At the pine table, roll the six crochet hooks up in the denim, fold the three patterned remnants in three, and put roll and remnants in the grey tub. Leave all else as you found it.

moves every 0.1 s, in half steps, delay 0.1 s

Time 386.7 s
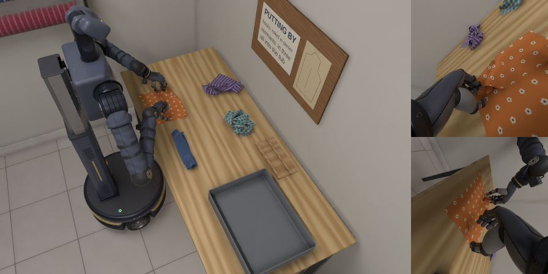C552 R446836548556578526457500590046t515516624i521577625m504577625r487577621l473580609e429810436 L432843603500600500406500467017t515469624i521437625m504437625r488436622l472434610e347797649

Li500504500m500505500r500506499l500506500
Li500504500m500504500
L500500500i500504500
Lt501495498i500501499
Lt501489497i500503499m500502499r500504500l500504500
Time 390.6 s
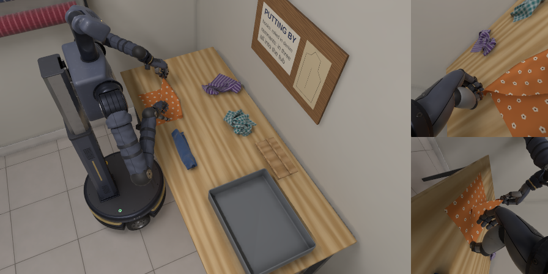C552 R446836548556578526457500590046t515516624i521577625m504577625r487577621l473580609e429810436 L437827614501600501406502467000t514451621i522442625m504448623r488449621l473447610e348787655

L500520489506500484500
L500522489506500482500
L500522489506500482500e478510490
L497524493508500482500e476508490
L497524493507500480500
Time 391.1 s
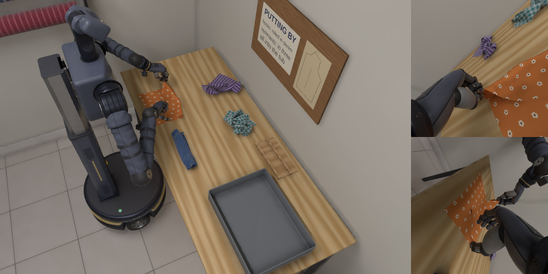C552 R446836548556578526457500590046t515516624i521577625m504577625r487577621l473580609e429810436 L438833612517598506407518468000t514451620i522442625m504448623r488449621l473447610e342791652

L492524492506500478500
L487522490508500477500
L485522491509498479500
L485522491509498479500
L484520494508500477500
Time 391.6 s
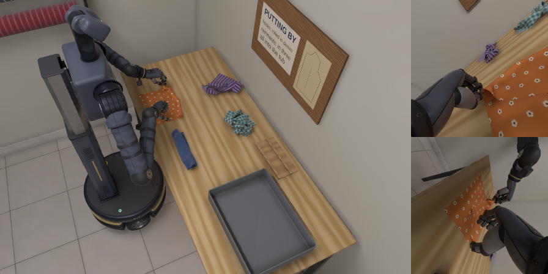C552 R446836548556578526457500590046t515516624i521577625m504577625r487577621l473580609e429810436 L436839610534593512412536469000t514451620i522442625m504448623r488449621l473447610e335794648

L484520494508500477500
L484518494508500477500
L485516495509500479500
L488512496506500484500
L491508495504500488500
